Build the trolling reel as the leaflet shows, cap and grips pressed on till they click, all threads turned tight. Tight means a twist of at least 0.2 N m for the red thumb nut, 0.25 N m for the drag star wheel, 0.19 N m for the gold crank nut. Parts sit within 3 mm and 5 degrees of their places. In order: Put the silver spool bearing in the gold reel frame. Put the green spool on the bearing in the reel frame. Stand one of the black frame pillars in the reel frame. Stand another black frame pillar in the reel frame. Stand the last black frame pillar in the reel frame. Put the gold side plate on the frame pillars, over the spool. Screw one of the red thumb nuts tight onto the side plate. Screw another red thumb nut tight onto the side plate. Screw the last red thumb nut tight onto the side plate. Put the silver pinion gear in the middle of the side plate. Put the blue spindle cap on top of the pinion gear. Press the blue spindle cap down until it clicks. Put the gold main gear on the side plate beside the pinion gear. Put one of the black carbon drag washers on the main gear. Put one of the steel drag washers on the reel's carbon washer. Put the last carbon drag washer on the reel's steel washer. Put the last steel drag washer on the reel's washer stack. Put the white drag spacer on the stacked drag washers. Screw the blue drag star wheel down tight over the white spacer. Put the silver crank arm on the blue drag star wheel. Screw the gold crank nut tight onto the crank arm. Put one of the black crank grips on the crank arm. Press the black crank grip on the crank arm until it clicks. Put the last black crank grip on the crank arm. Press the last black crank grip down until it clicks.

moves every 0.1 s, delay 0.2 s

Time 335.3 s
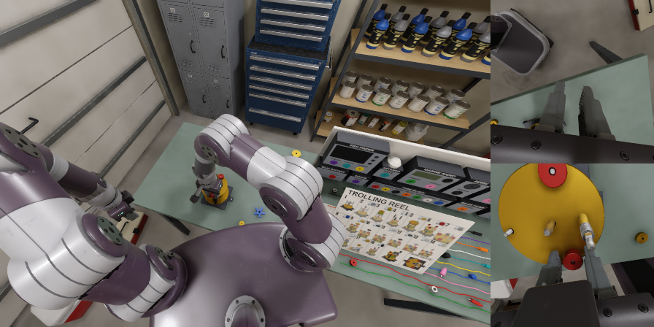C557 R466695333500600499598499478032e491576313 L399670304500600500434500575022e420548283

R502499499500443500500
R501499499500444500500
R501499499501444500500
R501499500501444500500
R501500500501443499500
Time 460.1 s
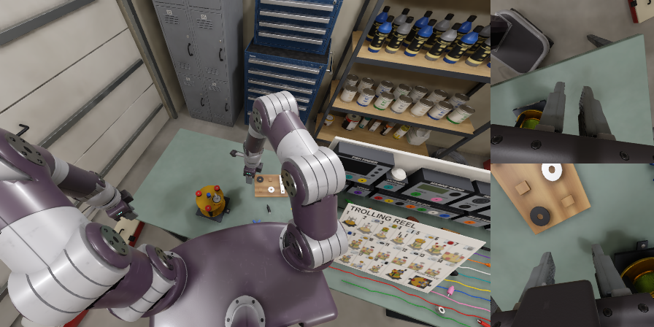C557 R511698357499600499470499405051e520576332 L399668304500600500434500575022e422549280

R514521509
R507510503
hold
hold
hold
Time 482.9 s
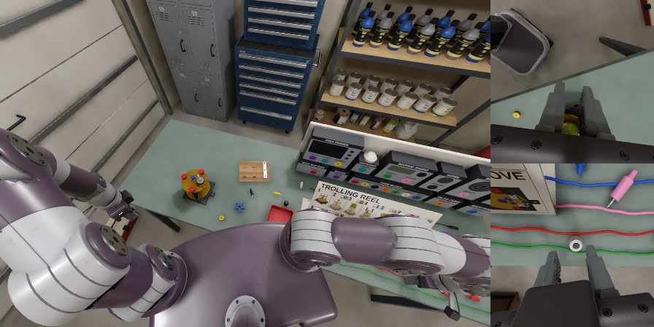C557 R661714249500600500599500488036e615605258 L399669304500600500434500575022e421550281

R502495500500479500500
R502497500500477500500
R501502500500480500500
R500503500500488500500
hold
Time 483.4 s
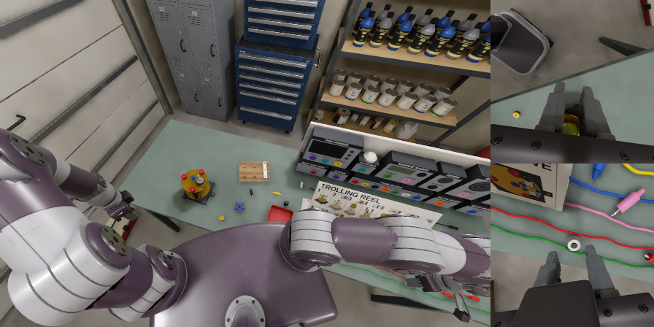C557 R662714249500600500599500516036e615605258 L399669304500600500434500575022e421550281

R500498500500499499500
hold
hold
hold
hold
R500511500
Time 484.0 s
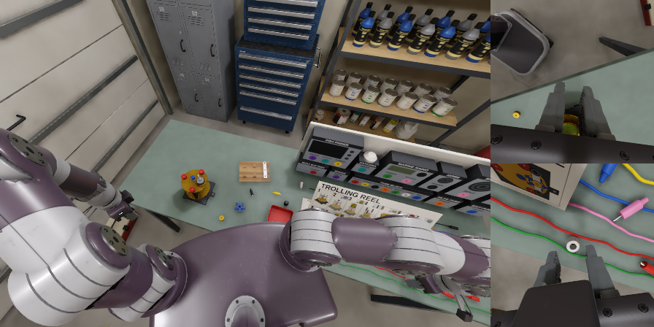C557 R662714249500600500597500523036e615606257 L399669304500600500434500575022e421550281

R500522500
R500523500
R500518500
R499510500
hold
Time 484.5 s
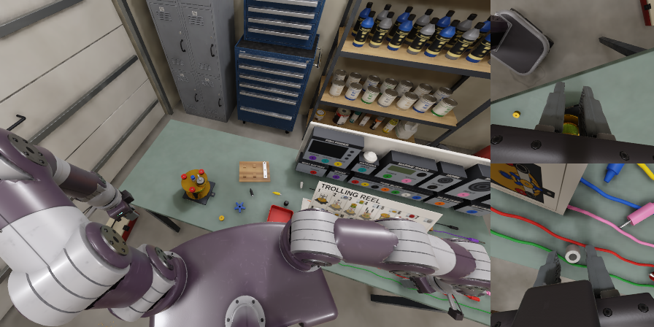C557 R663723249500600500597500523036e615613257 L399669304500600500434500575022e421550281

hold
hold
R499499501500500500464
hold
hold
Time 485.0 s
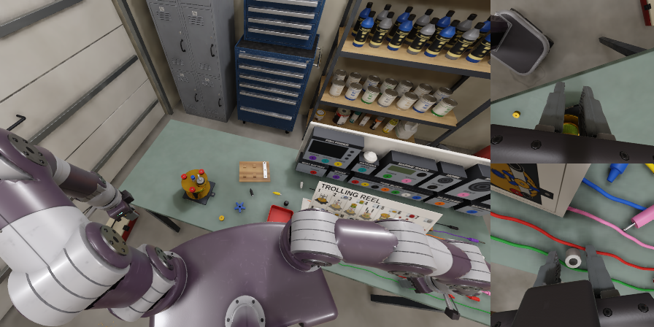C557 R662724249500600500597500523036e616616257 L399669304500600500434500575022e421550281

hold
R499496500
R499484500
R496470503
R486458513500499501500
R475452523500498501500
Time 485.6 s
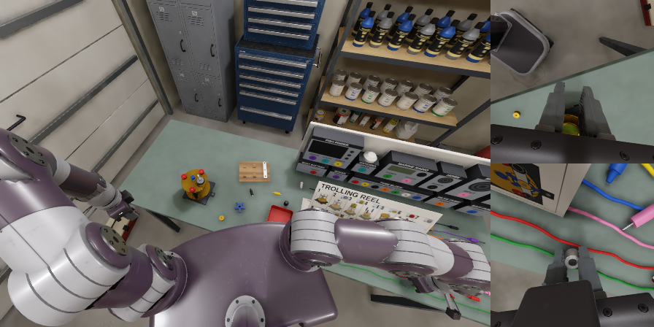C557 R662722249501600500597499523019e615613257 L399669304500600500434500575022e421550281

R467453531500498501500
R462457536500497501500
R460460538501497501500
R460460538501497501500
R460460537500497502500
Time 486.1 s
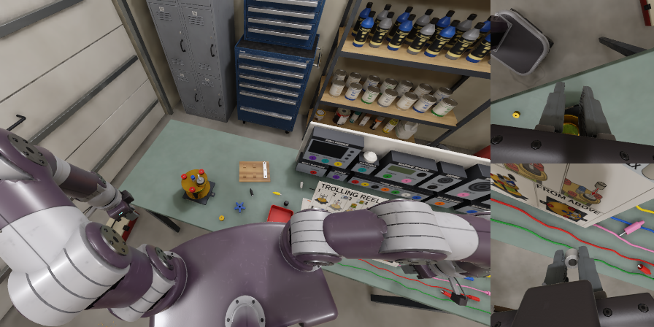C557 R650699262501600499597499526019e610585265 L399669304500600500434500575022e421550281

R460461537500497502500
R458462537501496501500
R455465537501496501500
R453467536501497502500
R452469535501497502500
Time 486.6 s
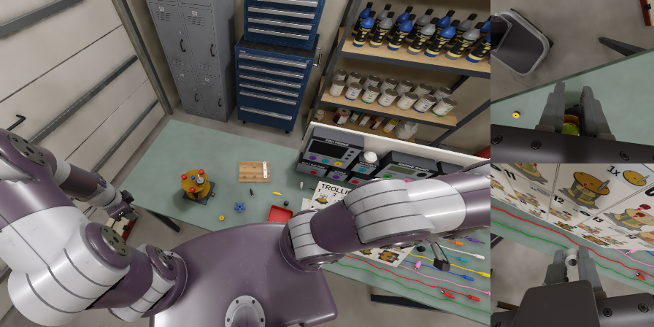C557 R629678281501600499595499532019e593561278 L399669304500600500434500575022e421550281

R450471535501496501500
R449473534501496501500
R448474533501496502500
R447476533501496502500
R444483533501496502500e466484504 Le500500499
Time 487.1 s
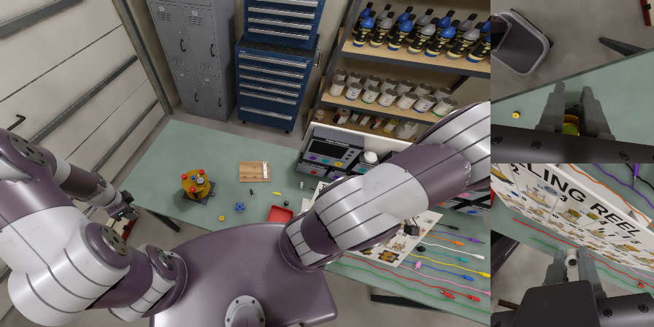C557 R604662300501600500593499538019e570546285 L399669304500600500434500575022e421549281

R442490532501496502500e473488507 Le500500498
R441496530501496502500
R440501529501496502500
R438503528501496502500
R437505526501496502500
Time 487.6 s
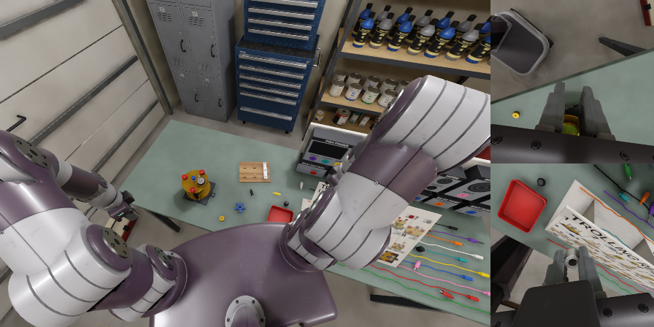C557 R575656318501600499590499544019e553540288 L399670304500600500434500575022e422551280

R437507524501496502500
R437507522501496502500
R436507519500496503500
R435507517500496503500
R435508517500496502500
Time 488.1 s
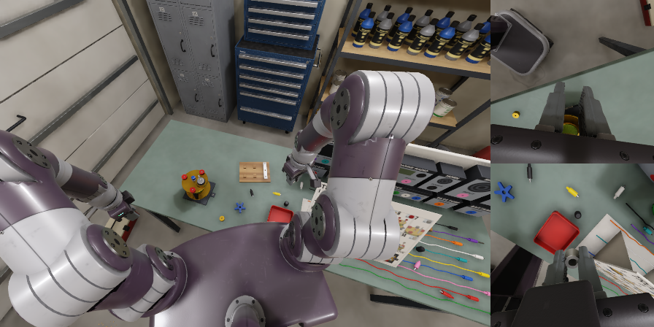C557 R543659332502600500586498550019e541541297 L399670304500600500434500575022e422551280

R435508516501496502500
R435507515501496502500
R435507514500496502500
R434507511500496502500
R434507509500496502500
